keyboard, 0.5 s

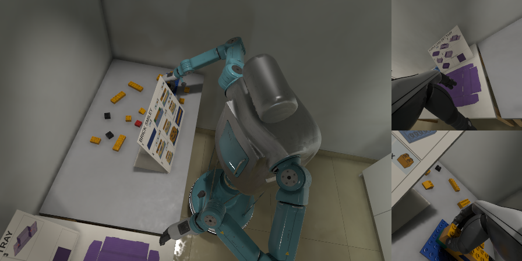R -48 1170 1065, -1 100 0, -99 -1 16, 26, tips 15 23 124, 22 64 126, 4 65 125. L 42 989 193, 0 100 0, 93 0 37, 96, tips 15 12 123, 21 -106 124, 4 -106 125. Base. Camera 1232, 9 83 55, 99 -11 0

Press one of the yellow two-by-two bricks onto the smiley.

R> a2 r15 z3 thumb -2 -27 8 index 2 19 6 middle 0 8 2
